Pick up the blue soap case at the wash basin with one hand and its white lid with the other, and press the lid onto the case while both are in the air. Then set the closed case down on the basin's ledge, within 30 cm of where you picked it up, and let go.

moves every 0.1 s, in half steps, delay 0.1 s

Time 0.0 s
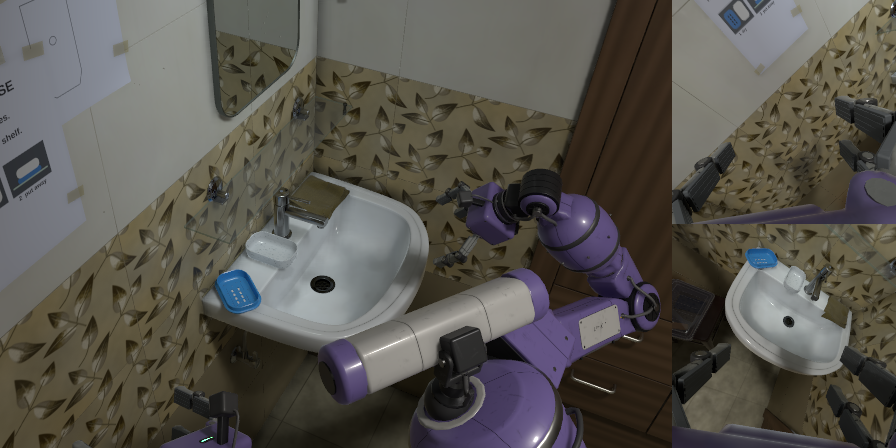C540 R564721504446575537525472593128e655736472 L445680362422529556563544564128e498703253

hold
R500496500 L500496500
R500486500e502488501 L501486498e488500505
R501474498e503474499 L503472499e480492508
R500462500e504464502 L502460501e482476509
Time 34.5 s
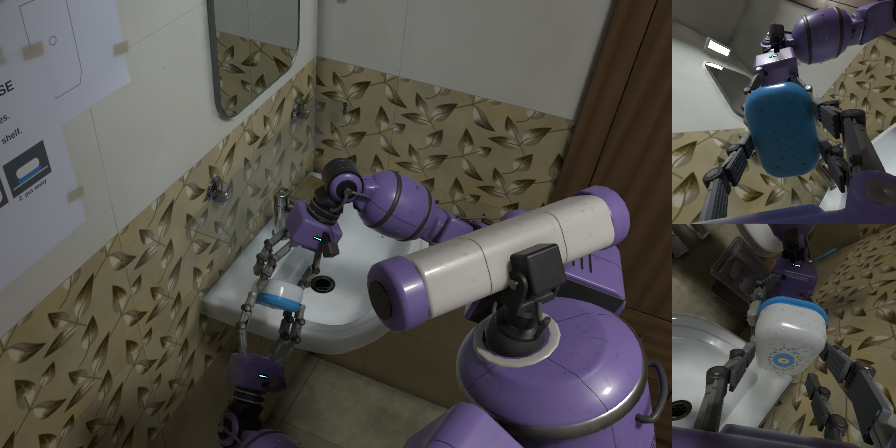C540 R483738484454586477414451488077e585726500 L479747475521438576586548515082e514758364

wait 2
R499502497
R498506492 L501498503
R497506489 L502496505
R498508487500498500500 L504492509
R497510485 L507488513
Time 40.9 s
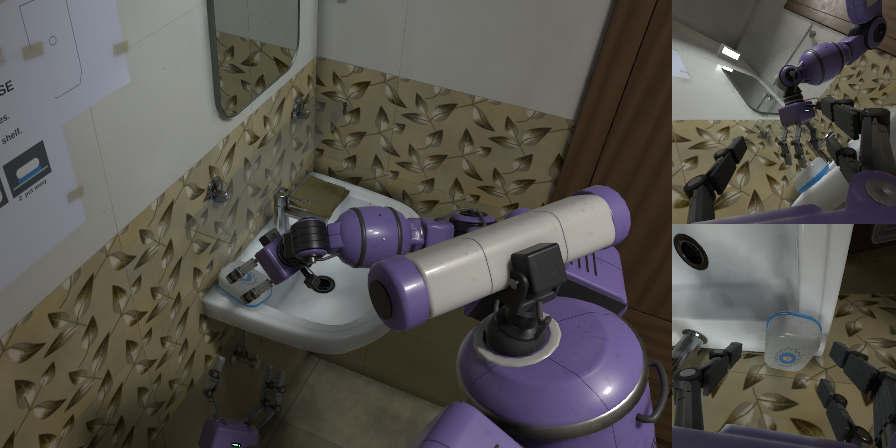C540 R470761512454579540435501424108e581720503 L469761447522438576587548514104e511761348

R557446474
R544460480
R523478490
hold
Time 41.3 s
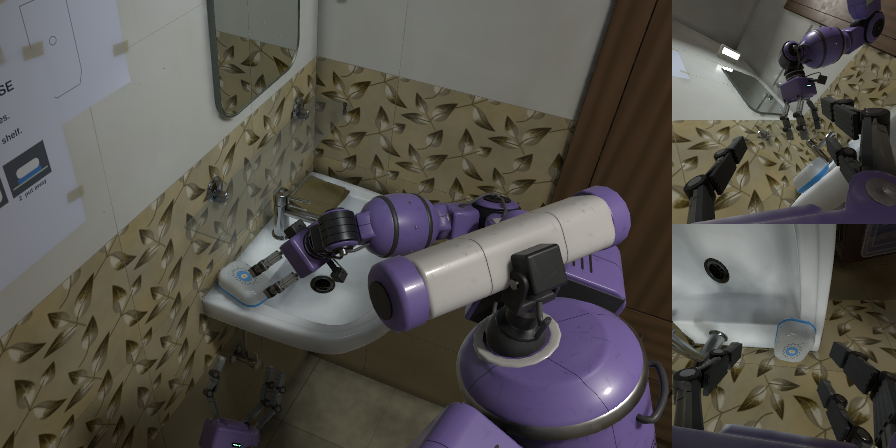C540 R483750506454579540435501424108e591713507 L469761447522438576587548514104e511762348

hold
hold
hold
hold
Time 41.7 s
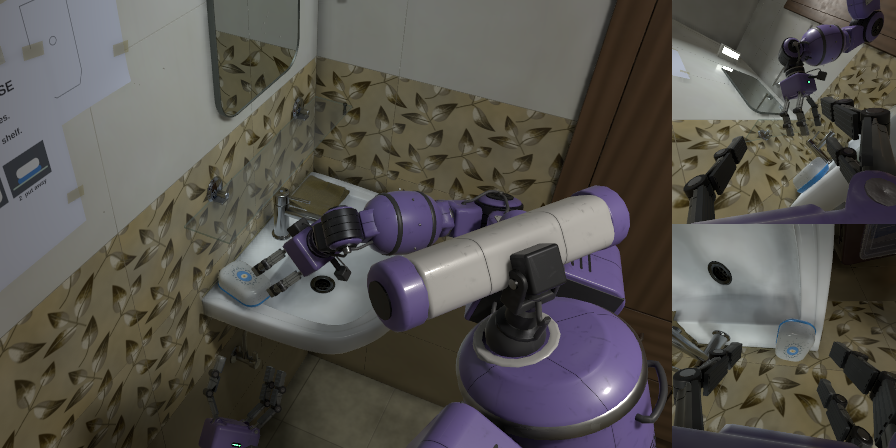C540 R483749506454580540435501424108e591712507 L469761447521438576587547514104e511762348

hold
hold
hold
hold
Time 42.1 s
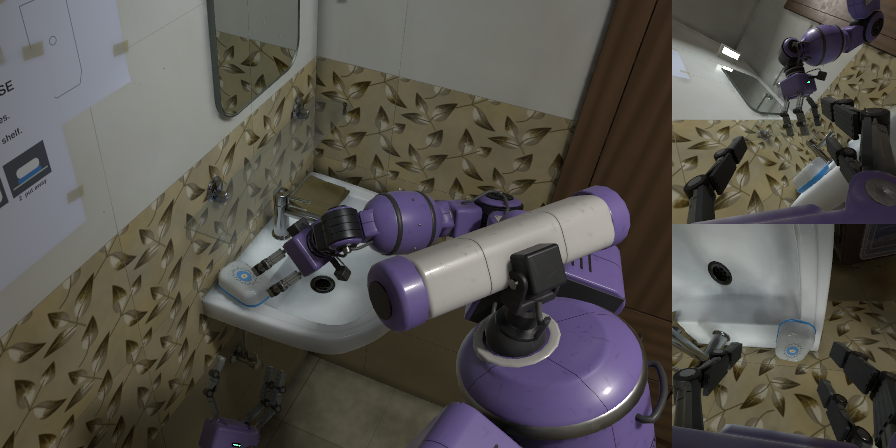C540 R483749506454580540435501424108e591712507 L469761447521438576587547514104e511762348

hold
hold
hold
hold
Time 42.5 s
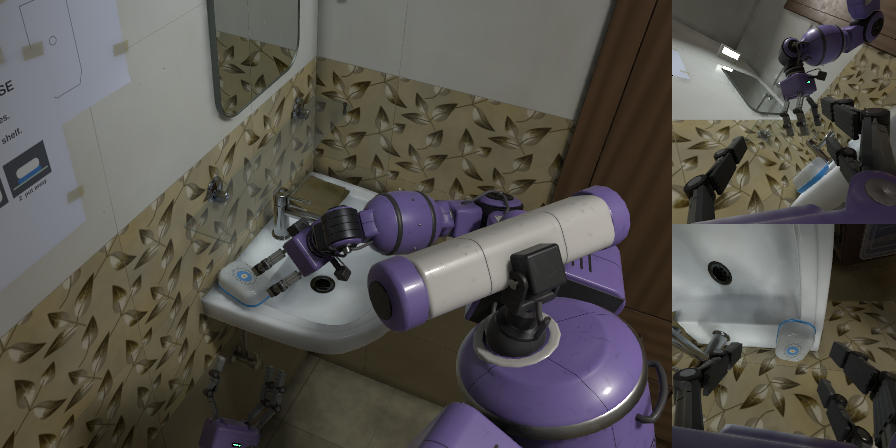C540 R483749506454580540435501424108e591712507 L469761447521438576587547514104e511762348

done
